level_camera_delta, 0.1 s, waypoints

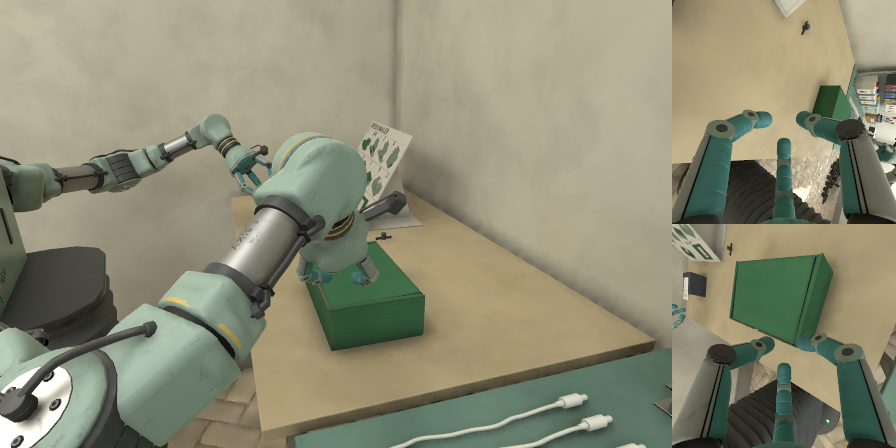R 0 274 567, 9 74 67, -10 67 -73, 32, tips 0 -21 146, 22 13 146, -22 13 146. L -195 303 1117, 64 67 -37, 70 -71 -7, 32, tips 0 25 147, 21 -12 146, -21 -12 146. Base. Camera 441, -1 34 94, 100 3 0

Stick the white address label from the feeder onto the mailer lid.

R531499516504487474487t500508500i494496500m505497500 L468535617512491477501t500499499i500500499m499499500 B500500500
